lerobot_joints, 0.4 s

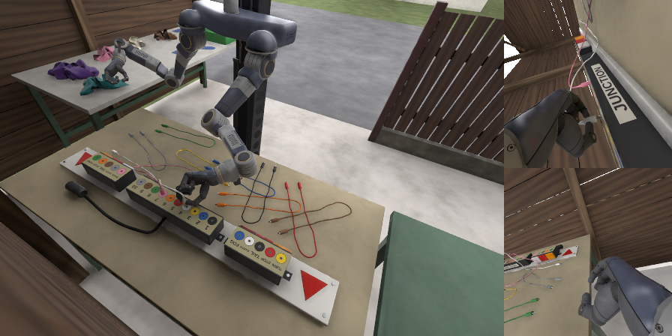R joints 78 40 -22 79 83 -107 -2, 397 -428 923, 7 81 -58, 100 -9 0, 11, tips 17 29 106, 18 66 108, 6 44 75, -10 40 66, -22 39 60. L joints -2 53 72 72 26 -93 -160, 641 375 881, 91 15 -39, -19 98 -8, 2, tips 18 -34 106, 19 -56 108, 6 -45 63, -10 -43 56, -22 -42 51. Torso joints 505. Base. Camera 861 804 1482, -57 -43 -70, -65 76 6
{"right_j1.pos": 78.5, "right_j2.pos": 39.7, "right_j3.pos": -22.2, "right_j4.pos": 79.1, "right_j5.pos": 82.7, "right_j6.pos": -106.7, "right_j7.pos": -2.2, "right_grip.pos": 12, "right_thumb_x.pos": 17.0, "right_thumb_y.pos": 28.6, "right_thumb_z.pos": 106.2, "right_index_x.pos": 17.5, "right_index_y.pos": 65.6, "right_index_z.pos": 108.1, "right_middle_x.pos": 6.4, "right_middle_y.pos": 43.9, "right_middle_z.pos": 74.5, "right_ring_x.pos": -9.8, "right_ring_y.pos": 39.9, "right_ring_z.pos": 65.8, "right_little_x.pos": -21.5, "right_little_y.pos": 38.8, "right_little_z.pos": 59.5, "left_j1.pos": -1.6, "left_j2.pos": 52.5, "left_j3.pos": 71.5, "left_j4.pos": 72.4, "left_j5.pos": 26.1, "left_j6.pos": -93.1, "left_j7.pos": -159.5, "left_grip.pos": 2, "left_thumb_x.pos": 17.9, "left_thumb_y.pos": -34.0, "left_thumb_z.pos": 106.5, "left_index_x.pos": 18.6, "left_index_y.pos": -56.4, "left_index_z.pos": 108.3, "left_middle_x.pos": 6.2, "left_middle_y.pos": -45.4, "left_middle_z.pos": 62.7, "left_ring_x.pos": -9.7, "left_ring_y.pos": -42.7, "left_ring_z.pos": 55.8, "left_little_x.pos": -21.9, "left_little_y.pos": -41.8, "left_little_z.pos": 50.6, "t1.pos": 505.5, "forward.pos": 0.0, "left.pos": 0.0, "turn_left.pos": 0.0}

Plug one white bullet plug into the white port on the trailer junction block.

{"right_j1.pos": 78.5, "right_j2.pos": 39.7, "right_j3.pos": -22.2, "right_j4.pos": 79.1, "right_j5.pos": 82.7, "right_j6.pos": -106.7, "right_j7.pos": -2.2, "right_grip.pos": 11, "right_thumb_x.pos": 16.9, "right_thumb_y.pos": 28.3, "right_thumb_z.pos": 106.6, "right_index_x.pos": 17.5, "right_index_y.pos": 65.5, "right_index_z.pos": 108.2, "right_middle_x.pos": 6.3, "right_middle_y.pos": 43.7, "right_middle_z.pos": 75.0, "right_ring_x.pos": -9.9, "right_ring_y.pos": 39.9, "right_ring_z.pos": 65.6, "right_little_x.pos": -21.3, "right_little_y.pos": 38.8, "right_little_z.pos": 59.5, "left_j1.pos": -1.5, "left_j2.pos": 51.8, "left_j3.pos": 72.0, "left_j4.pos": 71.6, "left_j5.pos": 27.0, "left_j6.pos": -92.7, "left_j7.pos": -160.4, "left_grip.pos": 0, "left_thumb_x.pos": 18.6, "left_thumb_y.pos": -40.7, "left_thumb_z.pos": 102.9, "left_index_x.pos": 19.5, "left_index_y.pos": -50.4, "left_index_z.pos": 105.3, "left_middle_x.pos": 6.2, "left_middle_y.pos": -45.5, "left_middle_z.pos": 62.7, "left_ring_x.pos": -9.8, "left_ring_y.pos": -42.9, "left_ring_z.pos": 55.6, "left_little_x.pos": -21.3, "left_little_y.pos": -41.0, "left_little_z.pos": 51.2, "t1.pos": 505.5, "forward.pos": 0.0, "left.pos": 0.2, "turn_left.pos": 0.0}
